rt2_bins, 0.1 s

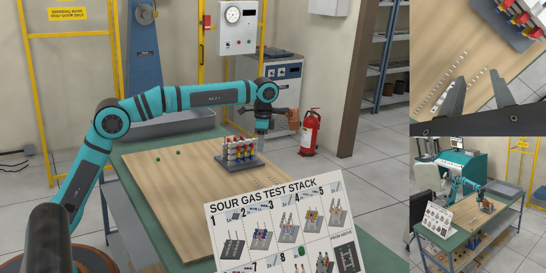R 732 480 153, 0 0 -100, -21 98 1, 37. Base. Camera 1065 -829 758, -37 84 -39, 92 40 1

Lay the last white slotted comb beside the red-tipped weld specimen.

0 136 121 128 126 127 114 168 128 128 128
